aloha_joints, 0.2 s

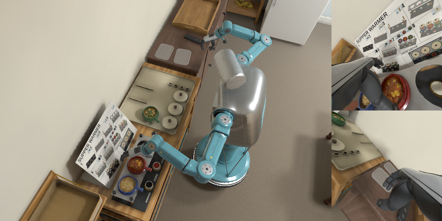R joints 117 119 -80 135 96 -71 7, 355 -438 178, 0 0 -100, 99 16 0, 37, tips 15 21 124, 24 73 125, 7 73 125. L joints 117 92 -93 107 68 -70 42, 506 528 149, 0 0 -100, -91 -41 0, 96, tips 15 31 111, 21 -123 113, 4 -124 114. Torso joints 165. Base. Camera 172 1103 1579, 17 -54 -82, -94 -33 3
[2.040, 1.610, -1.621, 1.875, 1.185, -1.222, 0.736, 1.00, 0.015, 0.031, 0.111, 0.021, -0.123, 0.113, 0.004, -0.124, 0.114, 2.044, 2.081, -1.398, 2.349, 1.671, -1.247, 0.123, 0.39, 0.015, 0.021, 0.124, 0.024, 0.073, 0.125, 0.007, 0.073, 0.125, 0.165, 0.000, 0.000, 0.000]

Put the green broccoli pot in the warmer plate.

[2.008, 1.559, -1.610, 1.984, 1.157, -1.236, 0.834, 1.00, 0.015, 0.030, 0.112, 0.021, -0.123, 0.113, 0.005, -0.125, 0.113, 2.044, 2.080, -1.398, 2.348, 1.671, -1.247, 0.123, 0.39, 0.015, 0.020, 0.124, 0.024, 0.073, 0.125, 0.007, 0.073, 0.125, 0.164, 0.000, 0.000, 0.000]
